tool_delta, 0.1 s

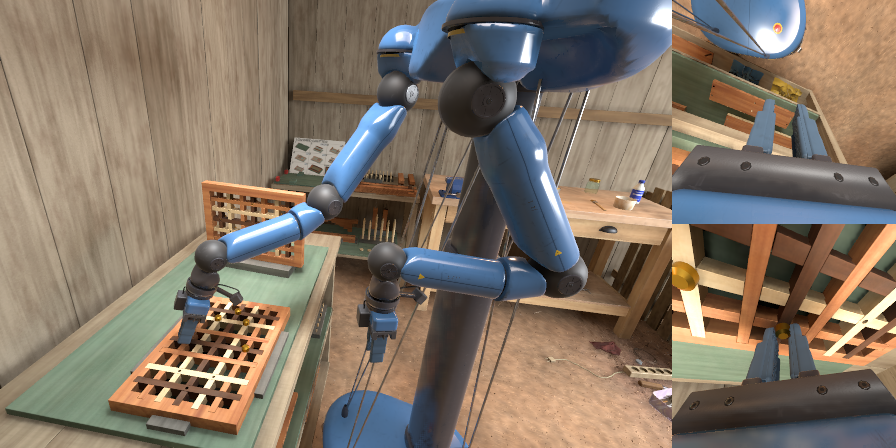R -338 585 646, -33 93 -12, 36 1 -93, 17. L 116 529 562, 0 100 0, 11 0 -99, 24. Base. Camera 1472, 2 38 92, 100 -6 0

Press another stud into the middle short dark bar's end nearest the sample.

R507500516500501500483 L498500500500500500500 B500500500
